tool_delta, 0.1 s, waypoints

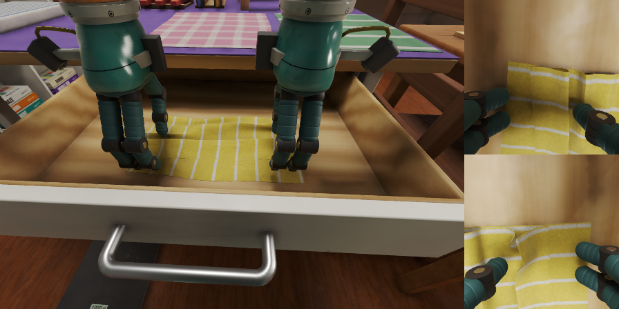R 69 181 202, 0 100 -1, -5 -1 -100, 58, tips 0 -38 146, 12 37 147, -12 37 146. L -112 183 204, -1 100 -1, 4 1 100, 54, tips 0 36 145, 12 -35 147, -12 -35 147. Base. Head 3 46. Camera 890, 0 72 70, 100 0 0

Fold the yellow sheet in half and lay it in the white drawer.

R500494500500501499472t500516500i500484500m500484500 L498506498501500500483t500492500i500508500m500508500 B500500500 E500496
